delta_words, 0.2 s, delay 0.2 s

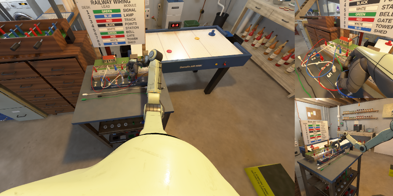R -139 580 632, -49 83 -27, -50 -2 86, 10, tips 22 36 129, 24 77 130, 8 52 90, -13 49 83. Base. Camera 668, 0 81 58, 100 0 0

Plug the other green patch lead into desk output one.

R left 61 up 54 near 34 tipaway 2 cw 5 tipright 3 open 1t500500500i500500500m500500500r500500498 B500500500
